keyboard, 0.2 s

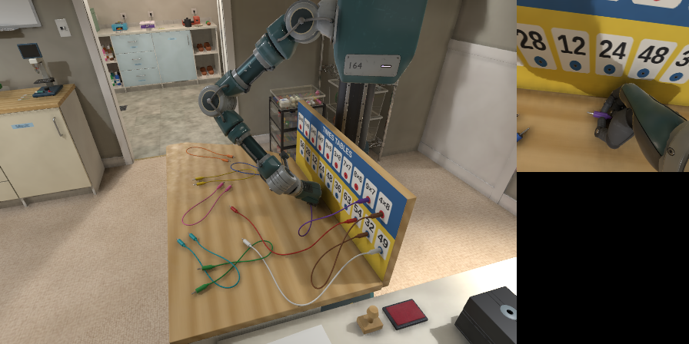R 155 691 876, 0 86 51, 100 -1 2, 2, tips 17 33 107, 18 57 109, 7 43 74, -10 40 66, -21 39 59. Base. Camera 689, -2 55 84, 100 4 0

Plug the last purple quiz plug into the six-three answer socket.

> a1 f3 x2 thumb 1 6 -4 index 2 -6 -4 middle 0 0 -3 ring 0 1 -3 little -1 0 -2
